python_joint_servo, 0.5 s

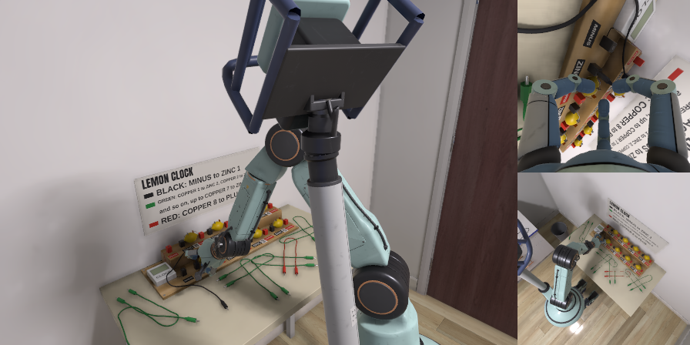R joints -23 20 127 -147 35 162, 524 157 73, 81 3 -59, 59 -1 81, 28, tips 0 -22 133, 19 11 133, -19 11 133. Torso joints 195. Base. Camera -300 563 697, 72 -60 -34, -65 -76 -4
arm.servo_j([-0.398, 0.352, 2.223, -2.557, 0.613, 2.836])
arm.gripper.move(0.028)
arm.move_thumb(0.000, -0.022, 0.133)
arm.move_index(0.019, 0.011, 0.133)
arm.move_middle(-0.019, 0.011, 0.133)
torso.move(0.195)
base.move(0.000, 0.000, 0.000)

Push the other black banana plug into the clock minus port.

arm.servo_j([-0.643, 0.313, 2.198, -1.744, 0.825, 2.109])
arm.move_middle(-0.020, 0.011, 0.132)
